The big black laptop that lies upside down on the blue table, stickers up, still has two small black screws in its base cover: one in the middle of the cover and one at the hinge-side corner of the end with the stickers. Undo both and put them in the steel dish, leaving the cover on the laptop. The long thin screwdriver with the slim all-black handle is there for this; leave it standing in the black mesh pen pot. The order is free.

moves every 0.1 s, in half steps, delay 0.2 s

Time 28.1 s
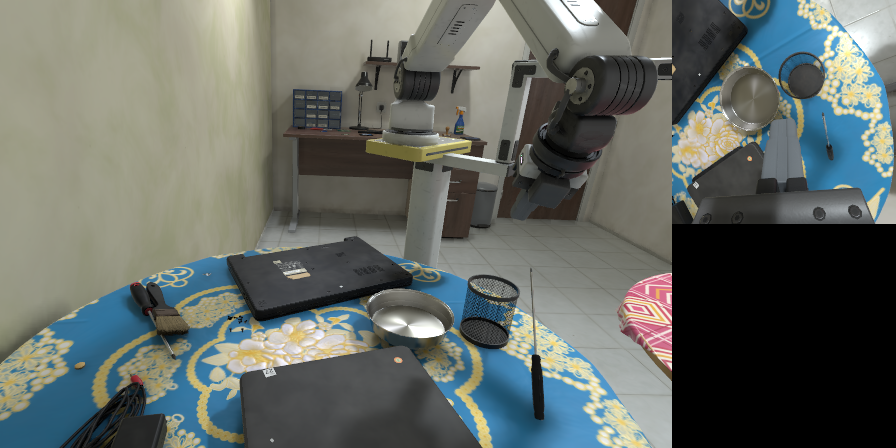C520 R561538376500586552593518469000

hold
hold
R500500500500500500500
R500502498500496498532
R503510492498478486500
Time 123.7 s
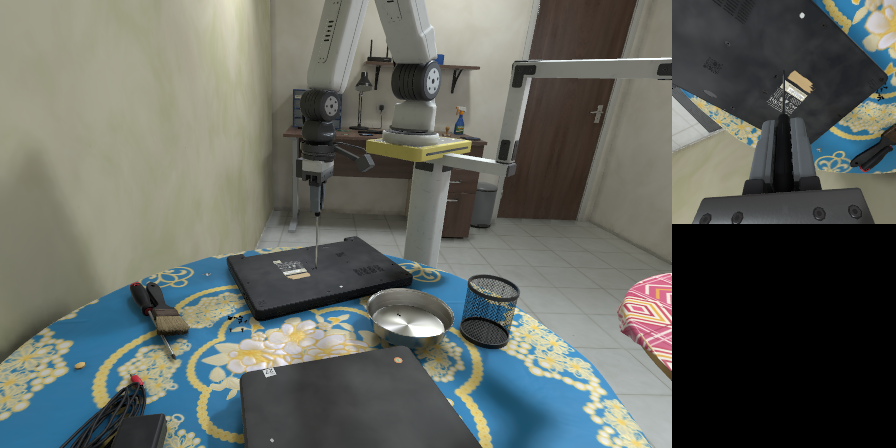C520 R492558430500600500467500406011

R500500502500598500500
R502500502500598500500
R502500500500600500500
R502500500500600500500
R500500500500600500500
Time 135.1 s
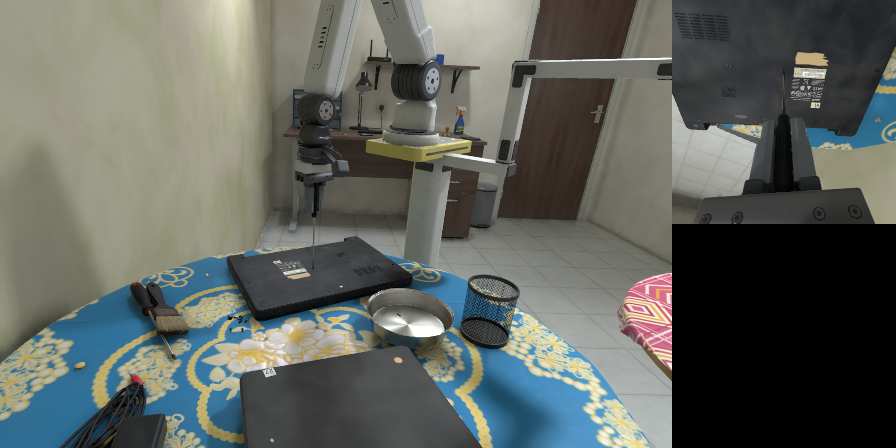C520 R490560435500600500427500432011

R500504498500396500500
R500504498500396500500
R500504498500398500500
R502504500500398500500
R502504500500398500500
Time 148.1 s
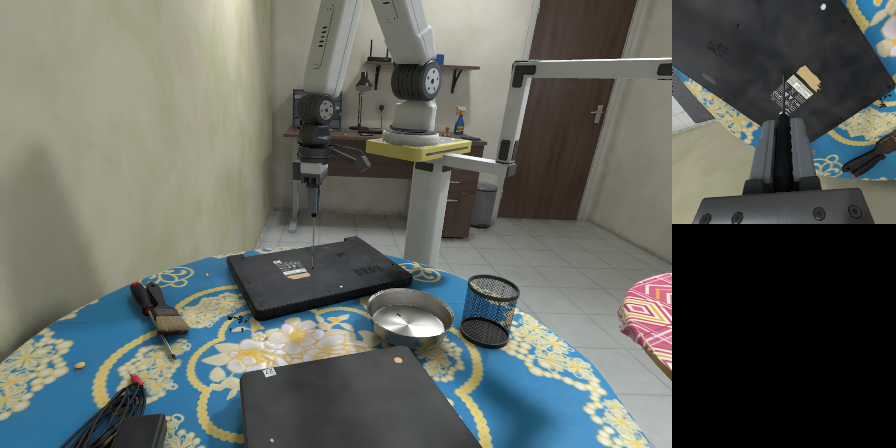C520 R490560435500600500498500400011

R502506500500398500500
R502506500500398500500
R502506500500398500500
R502506500500398500500
R502506500500396500500
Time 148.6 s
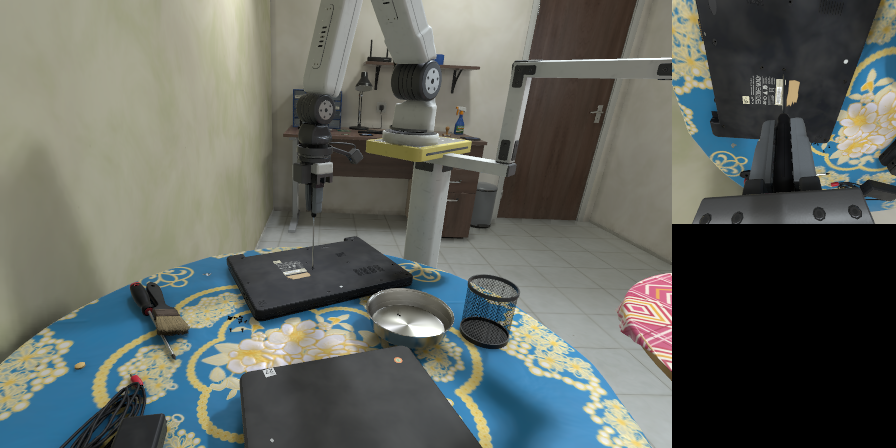C520 R490560434500600500570500429011

R502506500500396500500
R504506500500398500500
R504506502500398500500
R502506502500398500500
R502506502500398500500
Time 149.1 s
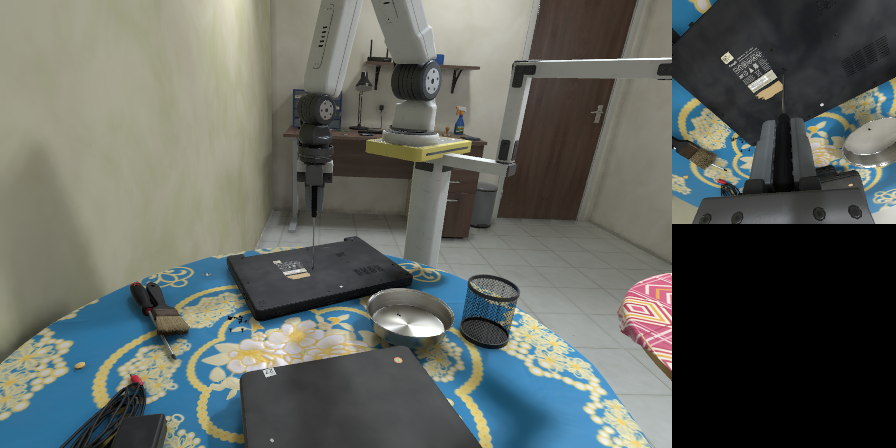C520 R490560434500600500600500510011

R502506502500398500500
R502506502500398500500
R502506502500398500500
R502506504500396500500
R502506504500396500500
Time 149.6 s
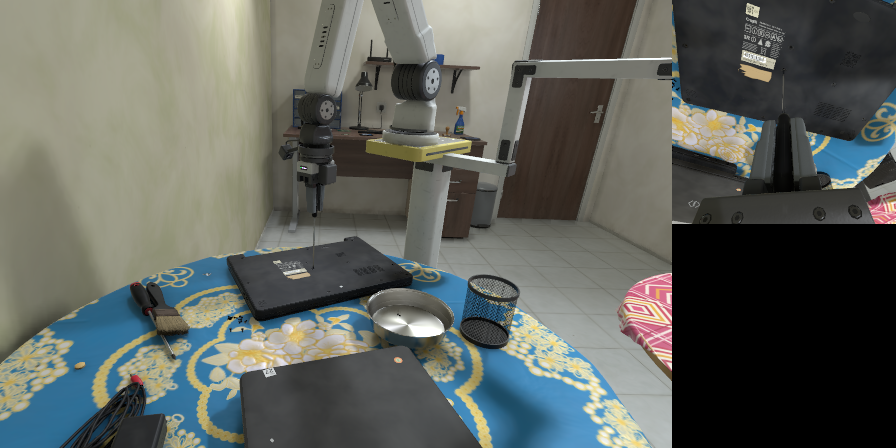C520 R491560434500600500555500583011

R500506504500398500500
R500504502500420500500
R500498500500456500500
R500496498502506500500
R498496498502556500500
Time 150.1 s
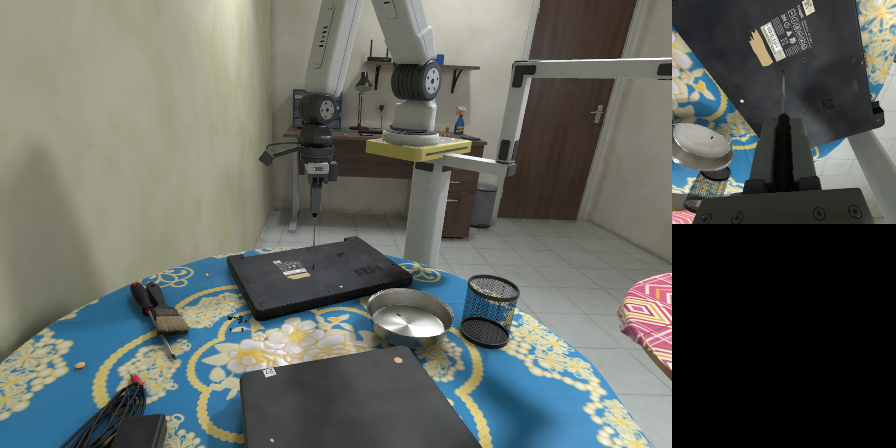C520 R491560435500600500480501598011

R498498498500588500500
R500500498500598502500
R500500498500600500500
R500500498500600500500
R500500500500602500500
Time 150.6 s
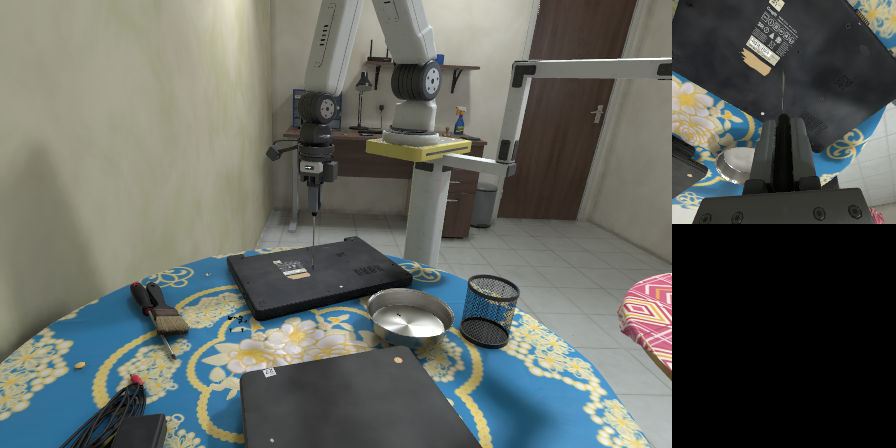C520 R491560434500600500538500593011

R500500500500600500500
R498500500500600500500
R498500498500600500500
R498500500502600500500
R498500500502600500500
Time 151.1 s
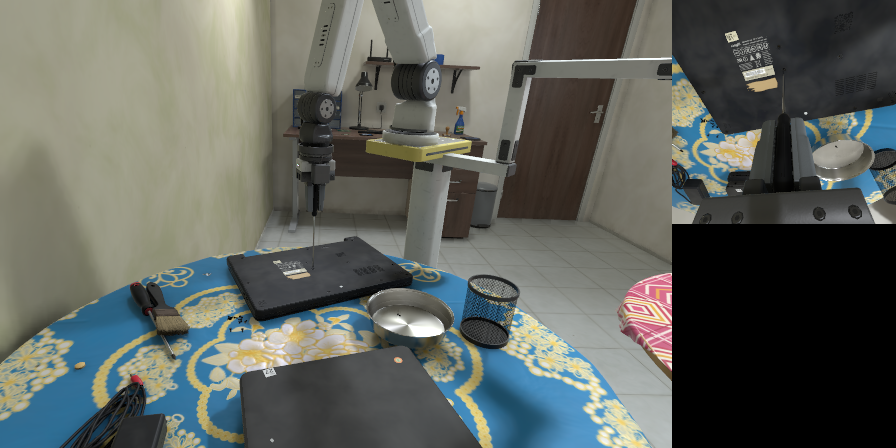C520 R490560434500600500598500519011

R498500500500602500500
R500500500500602500500
R500500502500600500500
R498500500500600500500
R498500500500600500500
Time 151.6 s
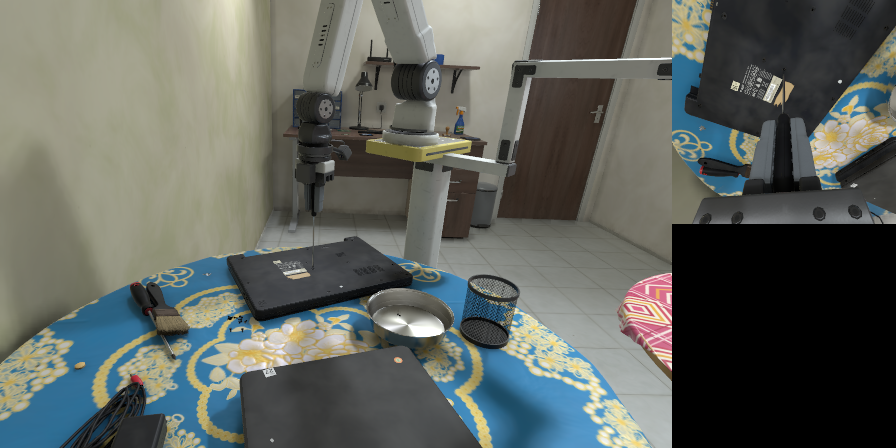C520 R490560434500600500581500442011

R498500502500600500500
R500500502500600500500
R500500502500600500500
R500500502500600500500
R500500502500600500500
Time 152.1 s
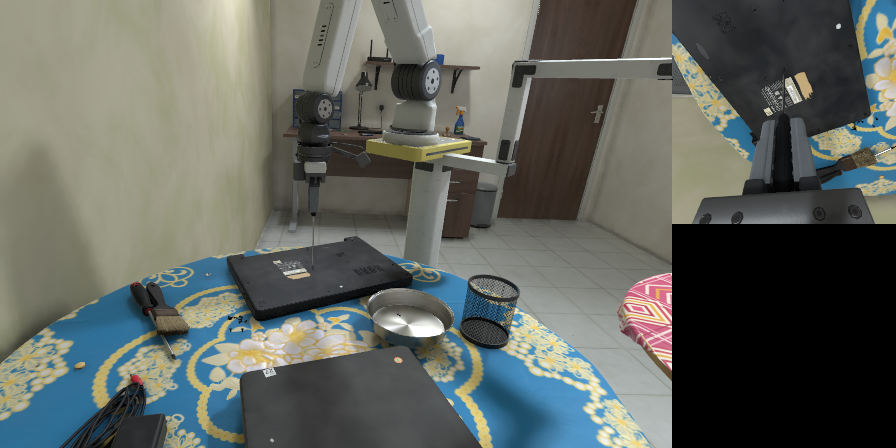C520 R490560435500600500497500400011

R500500502500602500500
R502500502500602500500
R502500500500600500500
R502500500502600500500
R500500500502600500500
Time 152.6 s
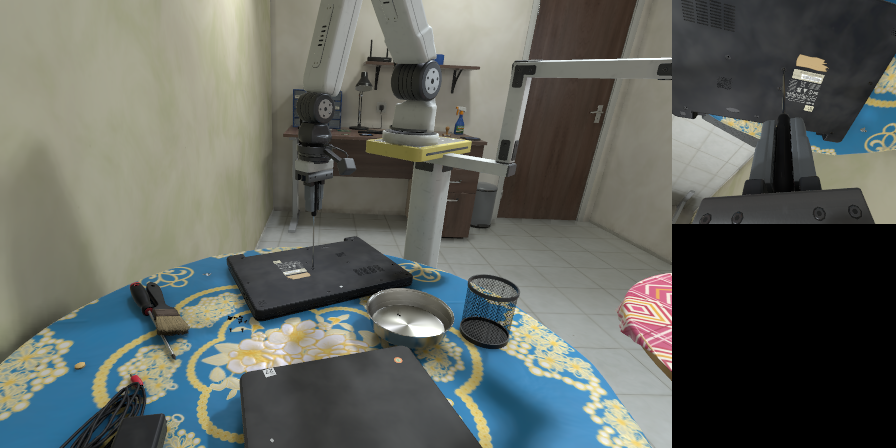C520 R490560435500600500425500434011

R500502500500592500500
R502504500500554500500
R502506502
hold
R500504502500498500500
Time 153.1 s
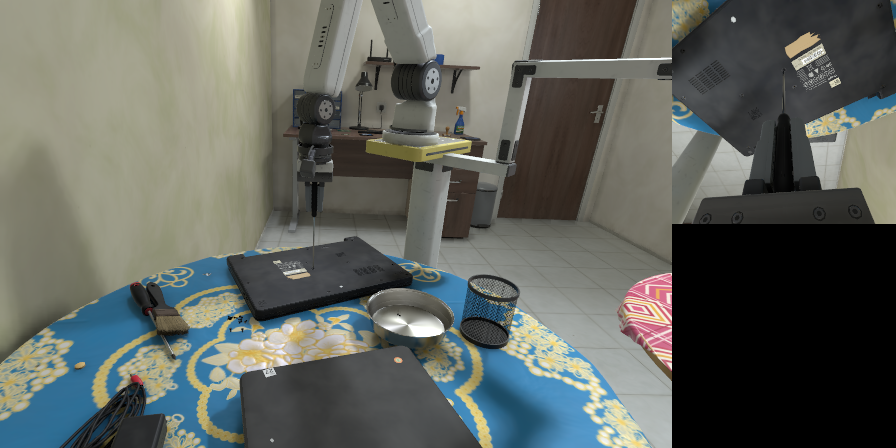C520 R490560435500600500400500496011

hold
hold
R500504502500460500500
R500504500500420500500
R500504500500400500500
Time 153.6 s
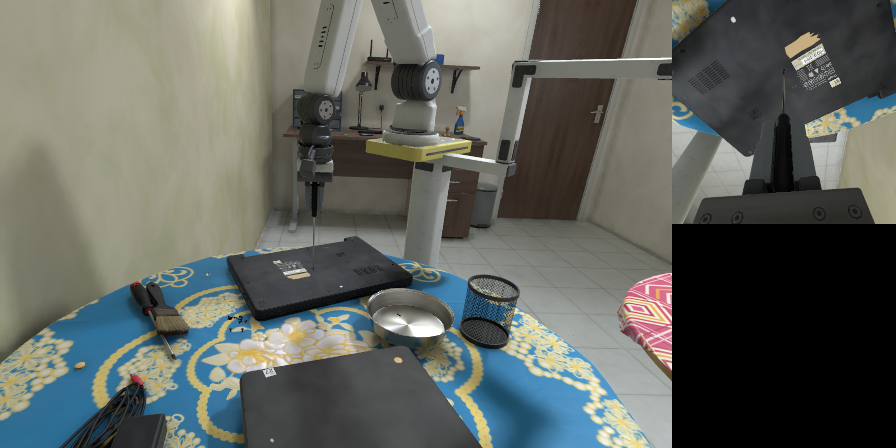C520 R490560435500600500400500493011

R500504500500398500500
R500504500500398500500
R500504500500398500500
R500504500500398500500
R500504498500398500500
